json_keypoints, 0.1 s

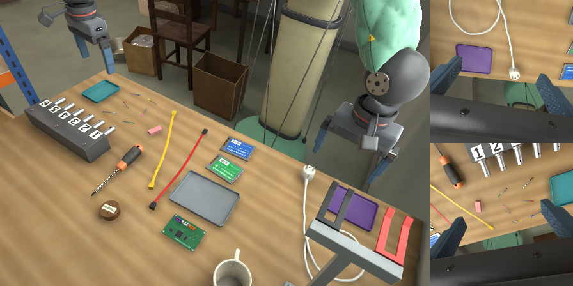R 879 -187 255, 0 0 -100, 0 -100 0, 110. L 734 473 223, 0 0 -100, 0 -100 0, 110. Camera 1208 486 660, -55 -42 -72, -64 77 4
{"right": {"points": [879.0, -187.1, 374.7, 878.8, -121.9, 254.8, 878.7, -251.9, 254.6]}, "left": {"points": [734.0, 472.7, 343.2, 733.5, 407.9, 223.0, 733.7, 537.9, 223.3]}}

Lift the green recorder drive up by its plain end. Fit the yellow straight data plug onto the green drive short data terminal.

{"right": {"points": [863.4, -178.5, 368.0, 861.5, -133.3, 248.1, 864.6, -223.2, 247.9]}, "left": {"points": [736.9, 458.1, 337.9, 732.4, 404.6, 219.1, 740.6, 506.2, 216.8]}}
